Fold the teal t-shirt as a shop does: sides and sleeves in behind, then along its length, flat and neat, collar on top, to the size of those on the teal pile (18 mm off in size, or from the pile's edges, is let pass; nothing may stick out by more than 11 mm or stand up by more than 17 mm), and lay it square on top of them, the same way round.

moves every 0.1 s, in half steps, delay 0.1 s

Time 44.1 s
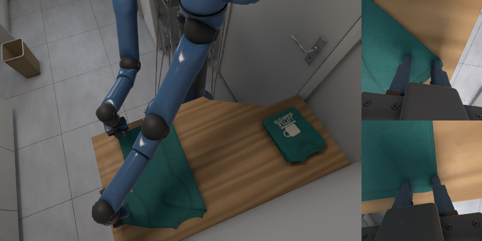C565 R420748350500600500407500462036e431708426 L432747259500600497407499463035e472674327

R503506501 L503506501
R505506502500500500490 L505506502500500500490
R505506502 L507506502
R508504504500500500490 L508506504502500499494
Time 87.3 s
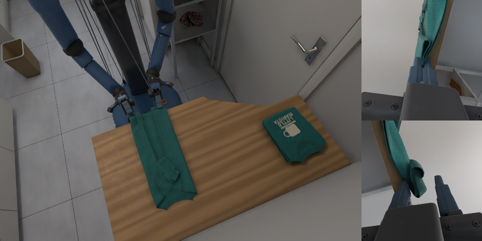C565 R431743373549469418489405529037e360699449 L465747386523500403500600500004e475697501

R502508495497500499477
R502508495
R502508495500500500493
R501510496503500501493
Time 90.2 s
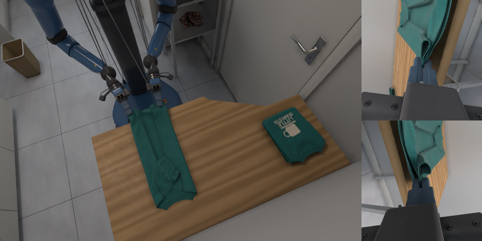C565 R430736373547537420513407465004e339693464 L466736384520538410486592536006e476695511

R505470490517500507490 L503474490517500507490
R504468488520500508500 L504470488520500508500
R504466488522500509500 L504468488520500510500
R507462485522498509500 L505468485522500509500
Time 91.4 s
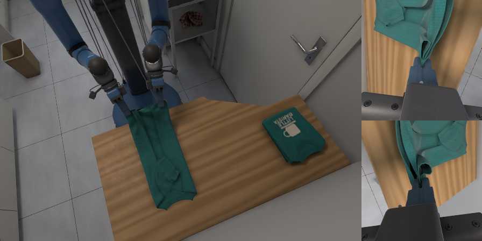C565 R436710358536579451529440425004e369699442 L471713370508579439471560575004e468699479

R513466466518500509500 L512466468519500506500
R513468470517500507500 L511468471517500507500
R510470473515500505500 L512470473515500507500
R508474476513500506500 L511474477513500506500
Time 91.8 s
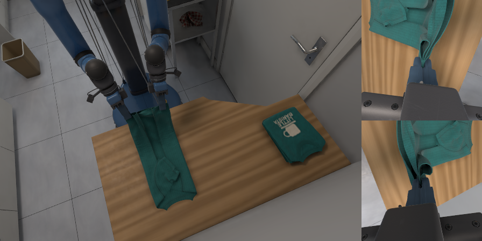C565 R438704352532586460532451419004e378698430 L473707364504586449468549581004e468697465

R508480480512500504500 L509480482511498502500
R504488488 L502488489
L499496496503500501500
hold
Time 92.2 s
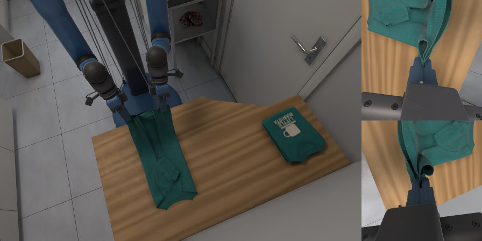C565 R439700348530589466533457416004e384695421 L475704360502589455467543584004e469694454

hold
hold
hold
hold
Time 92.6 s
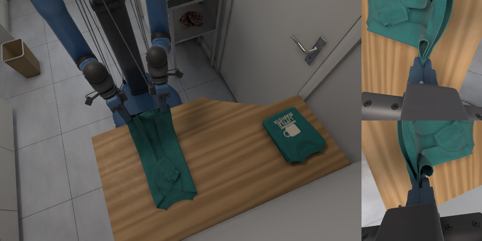C565 R439700349530589466533456416004e384695421 L475704360502589455467543584004e469694454

hold
B502500500
B506500500
B511500500
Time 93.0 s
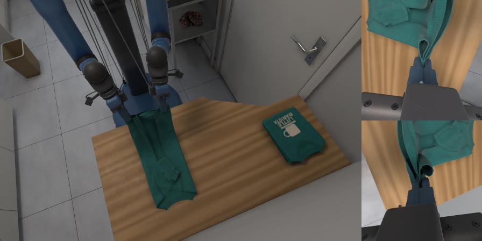C565 R439700348530589465533456416004e384695420 L475704360502589455467543584004e470694453

B516500500
B521500500
B525500500
B528500500
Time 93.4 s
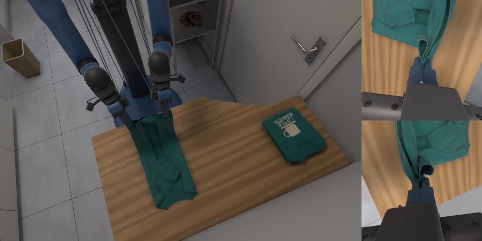C565 R443700339530589466533456416004e387695412 L478704351502589455467543584004e473695445

B530500500
B532500500
B534500500
B536500500
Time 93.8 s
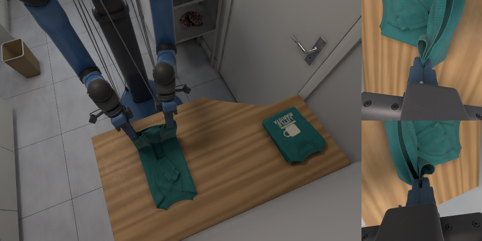C565 R448700326530589466533456416004e392695399 L483704338502589455467543584004e478694432

L502500499 B536500500
B536500500
B535500500
B533500500
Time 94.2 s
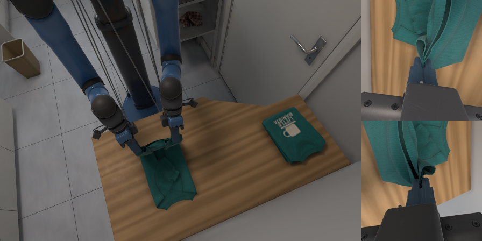C565 R454700311530589466533457416004e398695384 L489704323502589455467543584004e484694417

B531500500
B528500500
B524500500
B520500500
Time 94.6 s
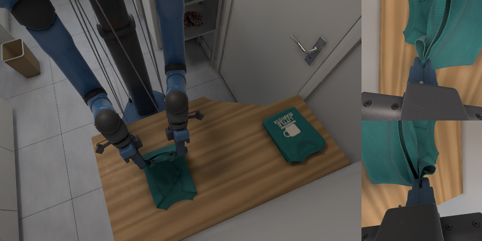C565 R458700299530589466533457416004e403695372 L494704311502589455467543584004e488694405

B516500500
B512500500
B507500500
hold
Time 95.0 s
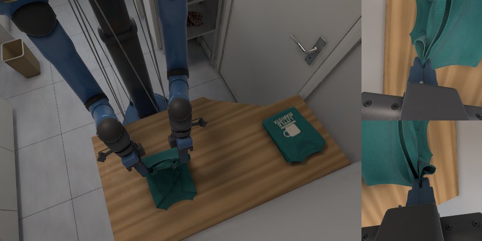C565 R460700294530589466533457416004e405695368 L496704306502589455467543584004e490694400

hold
hold
hold
hold
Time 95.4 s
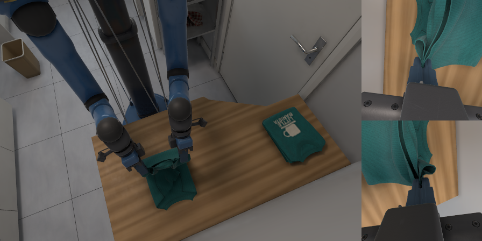C565 R460700294530589466533456416004e405695367 L496704306502589455467543584004e490694400

hold
hold
hold
hold
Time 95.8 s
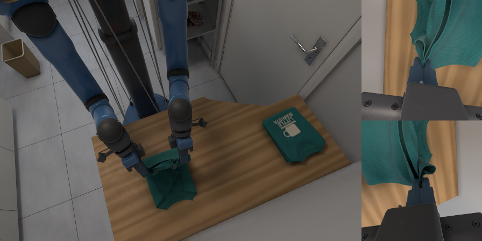C565 R460700294530589466533457416004e405695367 L496704306502589455467543584004e490694400

hold
hold
hold
hold
hold
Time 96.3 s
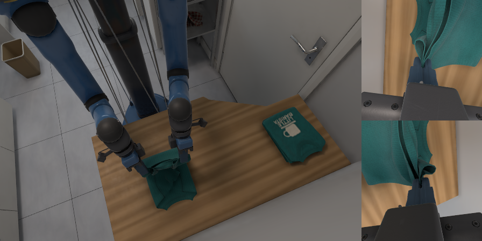C565 R460700294530589466533457416004e405695367 L496704306502589455467543584004e490694400

hold
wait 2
R501508496504500501509 L501508497504500501509
R504516492508500504500 L502516493508500504508
R504522488510500505500 L504522488510500505500
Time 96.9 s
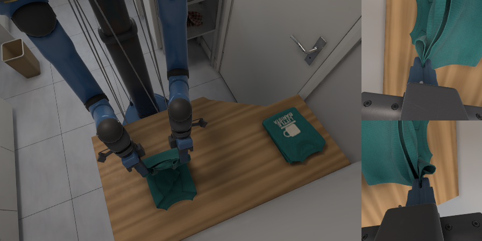C565 R460701294530589467533458416004e405695366 L496704306502590456467542584004e491694399

R505526485512500504490 L506526487512500504490
R507530483515500505500 L506530487515500505500
R507534483515500507500 L505534485515500507500
R506538481515500507500 L505538483517500507500
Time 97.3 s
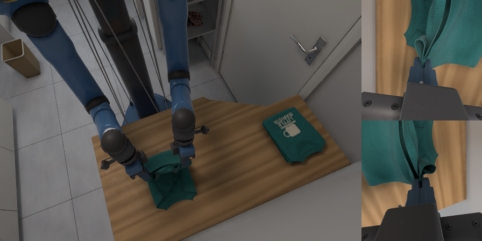C565 R462708290525594477535469412004e408692361 L497711303498594466465531588004e492692393

R507540478517500507500 L505540483517500507500
R508542476520500508500 L507540483518500509500
R510544475520500508500 L508542480520500508500
R510544475520500508500 L507542478520500508500
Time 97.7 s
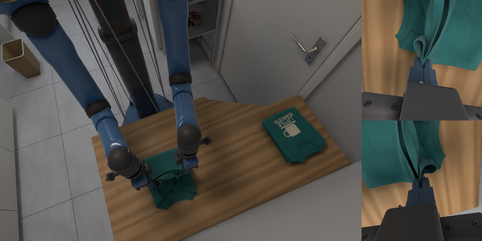C565 R463717285520598490537484408004e412688353 L498720299492597479464517592004e494688385

R508544476520500508500 L507542478520500508500
R508544474520500508500 L507540478520500508500
R510544473517500507500 L508536480517500507500
R510540475515500507500 L509534482517500507500
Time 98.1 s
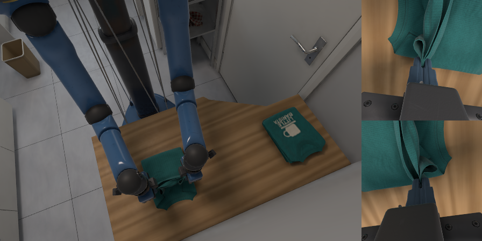C565 R466728279514599506537500407004e417680342 L500730294486599494463500593004e497681374

R507536478515500507500 L507532483515500507500
R506532481515500505500 L505528483515500505500
R507530483512502504500 L505526485512500504500
R505526485510502503500 L504520488510500503500
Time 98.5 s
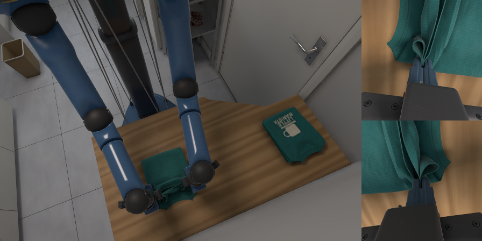C565 R467736274509598517537513408004e422669332 L501737290481598506464487592004e500671364

R503520490508500504500 L504516492508500504500
hold
R500500500 L501500502502498499500
hold
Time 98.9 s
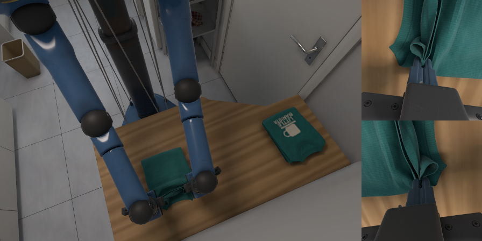C565 R468739272507597521536517408004e425663327 L502740288479597510464483592004e501666359

hold
L500500500
R500500500502500499500
hold
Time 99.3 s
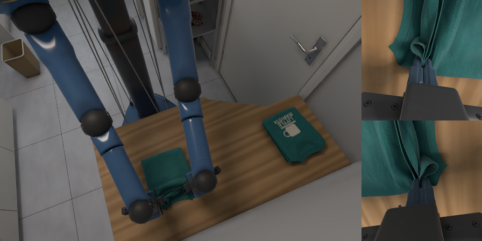C565 R468739273507597521536517408004e425663327 L502740288480597511463482591004e501666359

hold
hold
hold
hold
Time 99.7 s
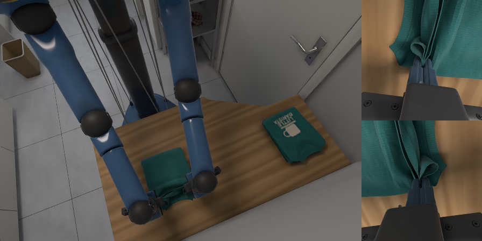C565 R468739272508597522536518409004e425662327 L502740288480597511463482591004e501665359

hold
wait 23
R500500500 L499500498
R497502499503500501500 L497500497501502502500
R497502497 L497498497
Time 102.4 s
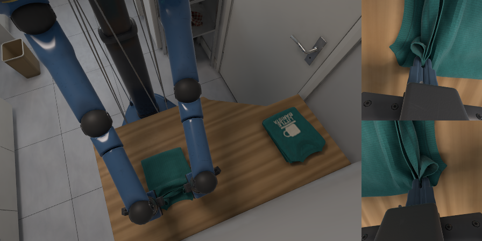C565 R468739272507597522536518409004e425661326 L502740288479597511464482591004e501664358

R499500496500500500515 L499498496500500500514
L499500496
hold
hold
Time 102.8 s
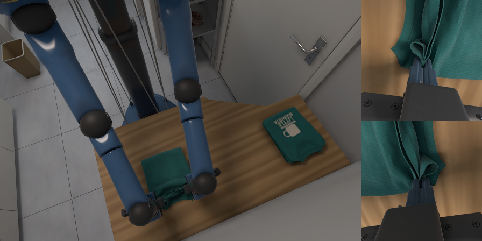C565 R468740272507597522536518409008e425660325 L502740287479597511464482592004e501663357

hold
hold
L502498499
R502500493497500499500 L504498492497500499500
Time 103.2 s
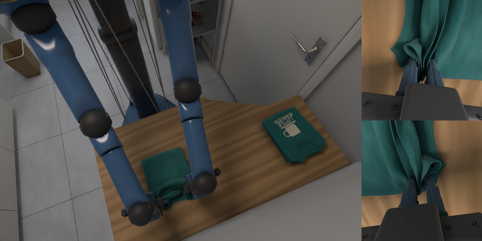C565 R468740272507597522536518409019e425660325 L502740287479597511464482591018e501663357

R506500487492500496500 L505500485492500496500
R507500483490500497500 L507500483490500495500
R506502481490500497503 L508500480490500495503
R508504480488500496500 L509502478488500496500
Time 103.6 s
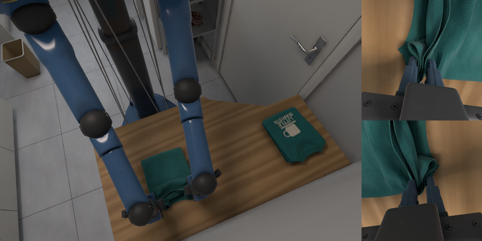C565 R469740268510598517537512408019e425660325 L503740283482598505463489592018e501663357

R509506478485500495500 L508502476488500496500
R511506477485500495500 L510504475485500495500
R510504475485500495500 L512504473485500495500
R509498478485500493500 L510500475485500495500
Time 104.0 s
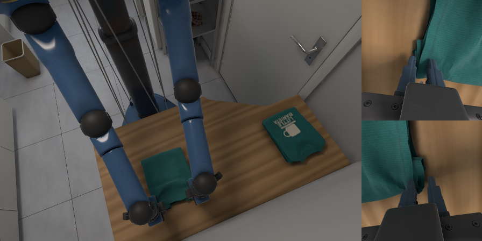C565 R471741263513599506537500407022e425662326 L506741278486599495463500593021e501663357

R508492480485500493505 L510490475485500493505
R505480483487500494500 L509480482485500495500
R504468486488500496506 L505468485488500496506
R501462491488500496500 L505462490490500495500
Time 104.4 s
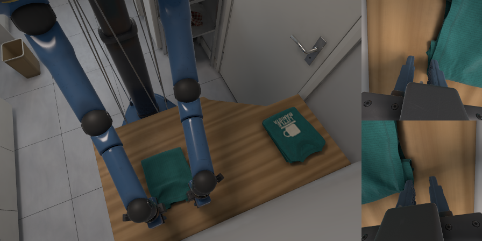C565 R473737259518598495537489408033e423667330 L508737273490598484464511592032e500667361

R499458496490500497505 L504458492490500495505
R497458497492500496500 L505458496490500497500
R499460496494500496500 L503460497493500498500
R499476498 L501476497
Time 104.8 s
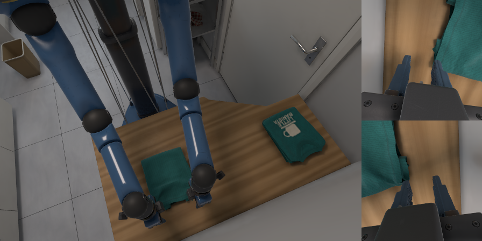C565 R472728258521597489536482409038e420672334 L508728272493597477464518591037e500671364

R500492500498500501500
hold
hold
R502510499501500502491 L504508499499500498491
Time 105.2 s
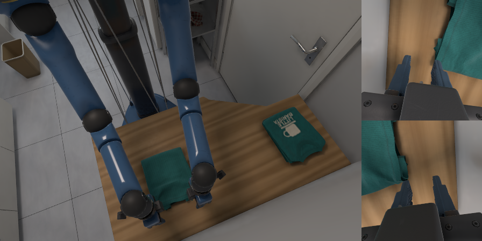C565 R472727258521597488536481409038e420672334 L508727272493597477464519591037e499671364

R504520499501500502479 L506518500501500497479
R504528501501500504500 L508528499503500497500
R506534498499500504471 L508534497503498497471
R506540498499502504500 L508540499503498497500
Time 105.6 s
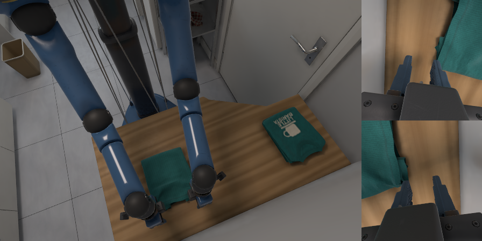C565 R473733258518598489537483409024e422670333 L510733271495598479464518591019e500669362

R505542502499502504476 L509542501503500497481
R506540504499500504500 L507540502503500497500
R503536503499500504500 L505536502503498497500
R503532503 L503530503
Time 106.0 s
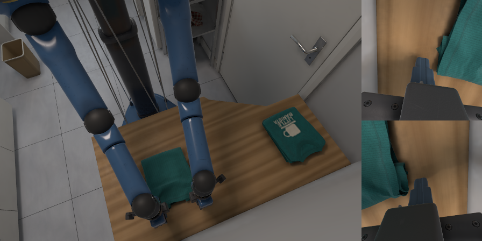C565 R474742258515598489537484408000e425667331 L512742271497598482464516592000e500665359

R503524503501502502500 L503524503501500497500
R501512502 L503512501
L500502500
hold
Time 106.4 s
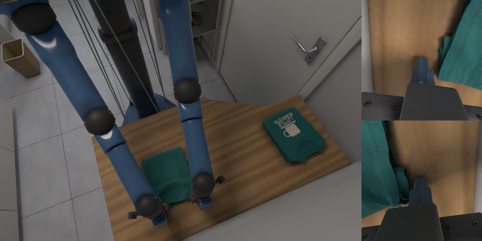C565 R475746258513598489536485408000e426665330 L512745272498598482464516592000e501663357

hold
R498500507 L496500508
R496502514499498503500 L494502513503500501500
R495502517 L493502515
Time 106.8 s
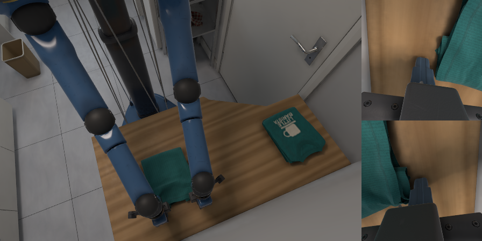C565 R474746260513599489537485408000e425667332 L511746273498599483464515592000e500666359

R495500517500500500500 L494500513
R493500515 L494500513
R494498513 L495498510
R495500510 L495500510
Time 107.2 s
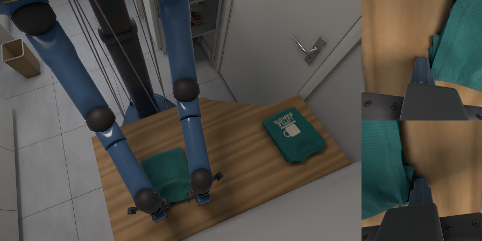C565 R473746263513598489537484408000e424671335 L510746276498599483464515592000e499669362

R497500510 L497500510
R497500510 L497500510
R496498508 L498498507
hold
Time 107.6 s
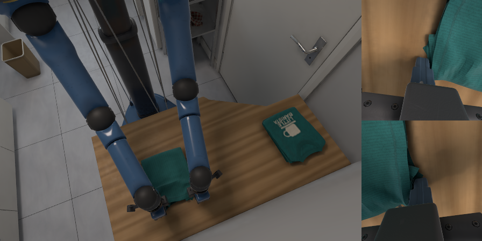C565 R473746265513598489537485408000e422674338 L510746278498599483464515592000e499672365

hold
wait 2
R503494501 L500494500
R504488501 L500488500497502499500
R504486501 L502486499
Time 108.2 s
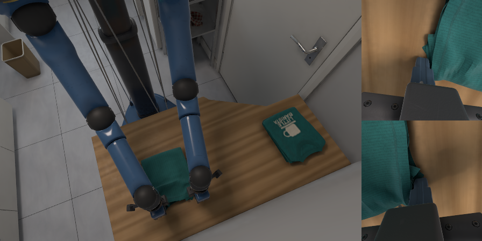C565 R473745265513599489537485408000e422674338 L510745278498599483464515592000e499673366

R504486501 L502486499497502499500
R504486499 L501484497
R502484499 L500486500
R500482500 L500484500498502501500
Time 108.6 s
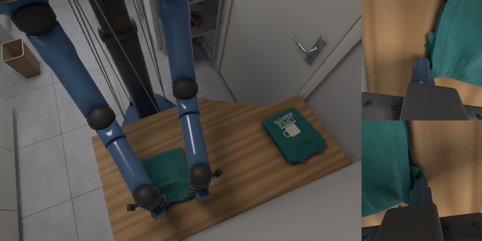C565 R474742265513598489537485408000e422674338 L510742277499598481465517592000e498674367

R498484501 L500484500
R497482499497500499500 L500482500500498500500
R494482500 L498482501502496499500
R490482501 L494482502502494499500
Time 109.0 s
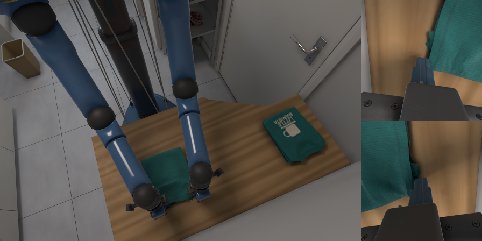C565 R473738265513598488537483408000e421676339 L510738277498598481465517592000e498675367

R485482501497500499510 L493482505502490499510
R479484501497500499506 L491482505504488501508
R475484500497500499509 L490480508504486501515
R471482502497500499500 L488482508504482501500
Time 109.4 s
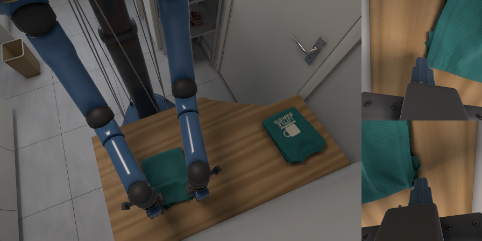C565 R469735265514598486537482409006e418679341 L508734278500599483458515589000e497675367

R465484504497500497500 L486484509507478502526
R461484503497500497500 L484482510509476501500
R457486504497500499510 L483484512510474503527
R456486507497500499500 L481486513510472503500
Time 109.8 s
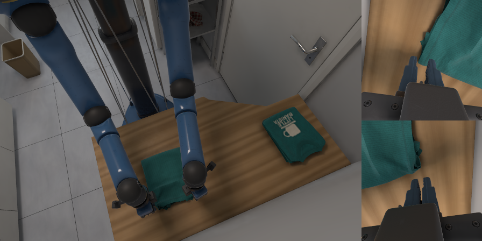C565 R463731265516597484536479409008e414682344 L506731280501599488445511583025e496674367

R454486508497500497506 L479486514509472501511
R451488511495500498500 L477488514509470501500
R449490512495500498504 L478490516510468503508
R450490515 L478490516508468504500
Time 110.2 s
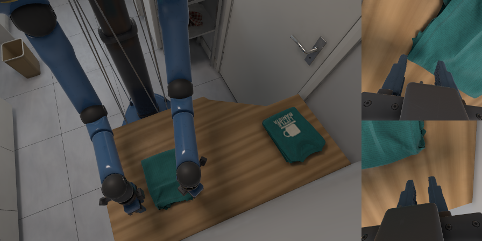C565 R451728267518596481536475410028e406688350 L501728283502600496426504567055e493673365

R450492515497500499504 L477492514507468502506
R451494517497500497500 L477496514507468502500
R452494521497500497504 L479496514505468502505
R453496523497500499500 L480498516504470501500
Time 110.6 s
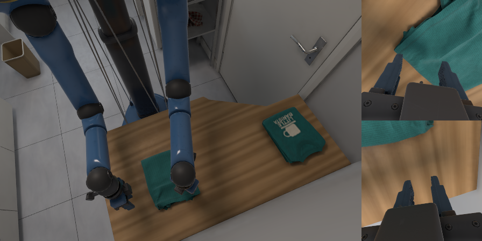C565 R441727270520596479535473411032e402691355 L496727286500600501413500549063e492673365

R455498524497500499503 L478500516504470501506
R458498525497500499500 L479502514503470501500
R459500527497500499504 L481504513501472502504
R461500527 L481506513500472500500
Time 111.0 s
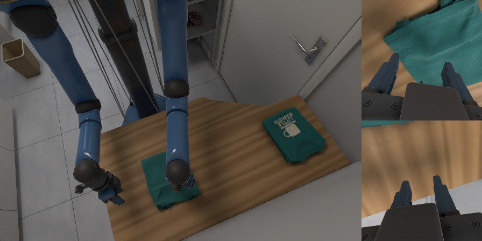C565 R430726276521595476535470411043e395695364 L491727290499600503403498525078e490676368

R461500527497500499503 L481504513500472500504
R463502528 L483506512500474500500
R466504529 L483506512499474498504
R468502528 L485506512499476498500
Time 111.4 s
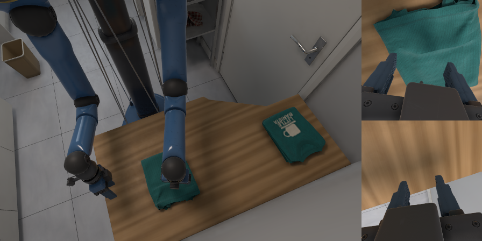C565 R422726282522594475535468412046e392697372 L487728292498600503400498504086e488678371

R468502528499500498505 L485508512500476500500
R469504528 L486508509500478500500
R471504527497500499500 L486508509499478498505
R473502524 L487508511497480499500
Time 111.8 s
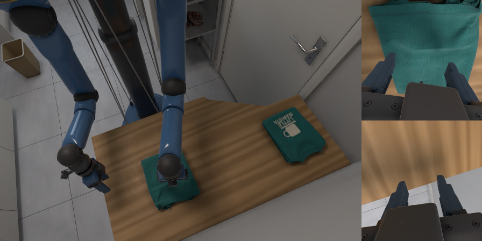C565 R415727289523594474535467412051e390699380 L484730295499600503401499486091e487680373

R473502526500500500504 L487506511497480499500
R474502524500500500500 L488506508499482498500
R476504523 L488506508499482498503
R478504521 L490506508497484499500
